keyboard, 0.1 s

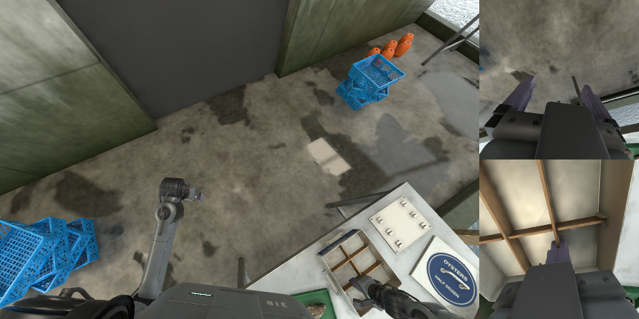R 501 846 -244, 0 100 0, 48 0 -88, 3. L -230 760 112, 0 100 0, 100 0 -10, 94. Base. Camera 869, 0 93 37, 100 0 0

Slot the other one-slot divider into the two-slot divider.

R> z19
